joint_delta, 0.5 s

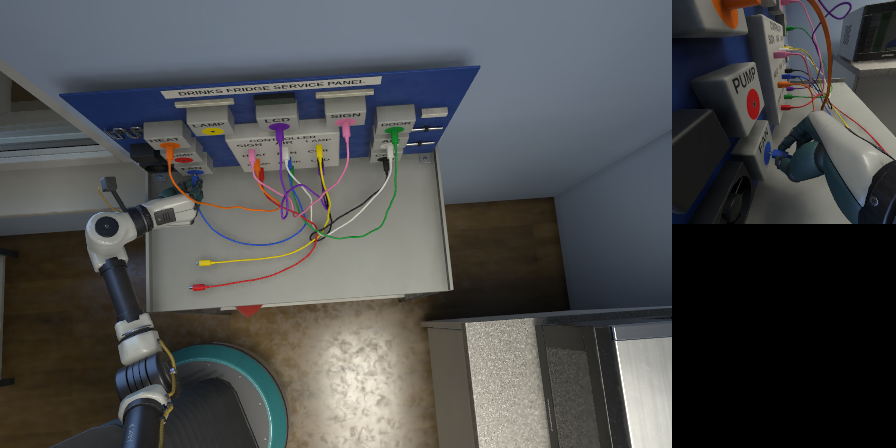R joints 26 0 60 -63 -81 142, 550 -392 90, 54 -46 -70, -51 -84 16, 0, tips 13 37 124, 16 58 127, 6 45 63, -10 43 56, -22 41 51. Torso joints 440. Base. Camera 141 -557 1270, 16 -7 -98, -42 -91 0

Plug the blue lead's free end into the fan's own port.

R463501509539546530500t505518493i504479492m500500501r500500500l500500500 B500500500
